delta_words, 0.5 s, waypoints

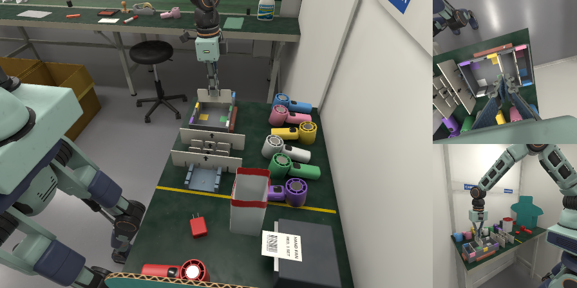R -12 454 711, 7 100 -1, 17 0 99, 2. Base. Camera 1362, -1 71 71, 100 1 0

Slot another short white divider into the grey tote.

R down 24 tipleft 2 close 2 B500500500
